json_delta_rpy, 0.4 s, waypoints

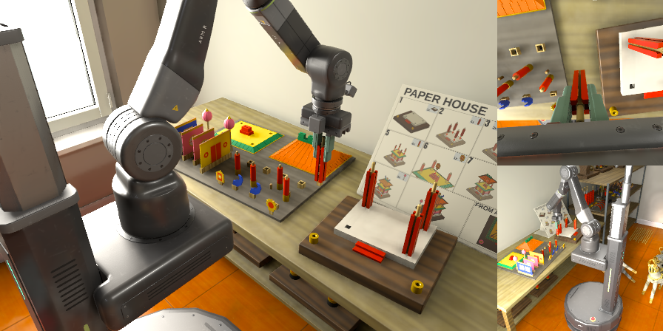R 460 -141 174, 0 1 -100, 1 -100 -1, 19. Base. Camera -261 -605 651, 61 61 -52, 70 -72 -2

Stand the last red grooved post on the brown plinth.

{"arm": {"position": {"x": -40.5, "y": -89.1, "z": 3.5}, "rotation": {"roll": -0.1, "pitch": 0.4, "yaw": 3.2}, "grip": 0.13}}
